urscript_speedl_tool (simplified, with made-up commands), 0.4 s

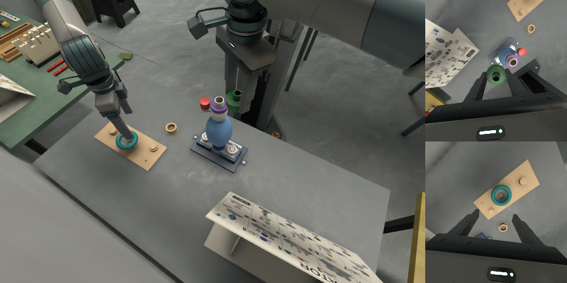R -296 545 406, 1 100 1, -23 -1 97, 97. L 51 372 345, 0 100 0, -47 0 88, 54. Base. Camera 713, -2 86 52, 100 2 0

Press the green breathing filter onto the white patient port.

right: speedl(in_tool([0.083, 0.026, 0.141, 0.01, 0.00, 0.00]), a=5)
right: rq_move(61)
left: speedl(in_tool([0.026, 0.115, 0.040, 0.00, 0.00, 0.00]), a=5)
left: rq_move(168)
set_base([0.000, 0.000, 0.000])
